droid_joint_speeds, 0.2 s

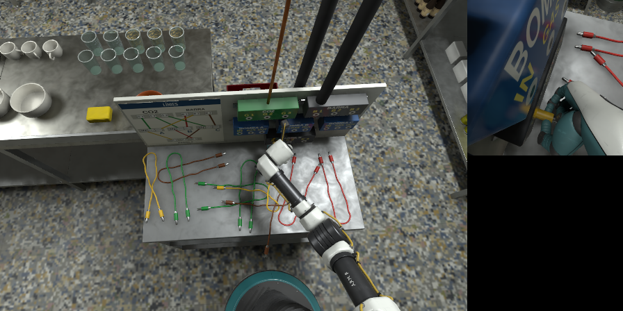R joints 29 30 58 5 -79 141, 508 -579 905, 63 -6 -78, -66 -56 -50, 1, tips 15 37 104, 18 61 106, 6 46 62, -10 44 56, -22 42 51. Torso joints 444. Base. Camera 355 -118 2003, 22 -28 -93, -80 -60 -1

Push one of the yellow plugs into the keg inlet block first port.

[-0.29, 0.04, 0.41, 0.08, -0.08, 0.02, 1.00, 0.000, 0.000, 0.000, 0.000, 0.000, 0.000, 0.000, 0.000, 0.000, 0.000, 0.000, 0.000, 0.000, 0.000, 0.000, 0.000, 0.000, 0.000, 0.00]
